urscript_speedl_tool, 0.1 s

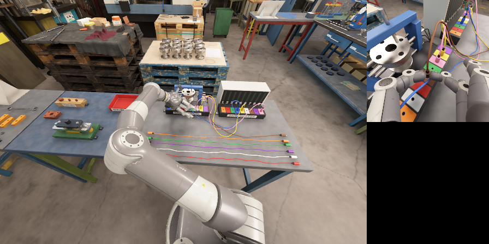R 27 594 643, 70 62 35, 44 0 -90, 6, tips 0 -17 159, 30 94 177, 0 13 162, -30 93 177. Base. Camera 676, 0 77 63, 100 0 0

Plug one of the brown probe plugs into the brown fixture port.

speedl(in_tool([-0.013, -0.007, 0.013, 0.00, 0.00, 0.00]), a=5)
rq_move(255)
set_thumb([0.000, 0.000, 0.000])
set_index([0.000, 0.000, 0.000])
set_middle([0.000, 0.000, 0.000])
set_ring([0.000, 0.000, 0.000])
set_base([0.000, 0.000, 0.00])
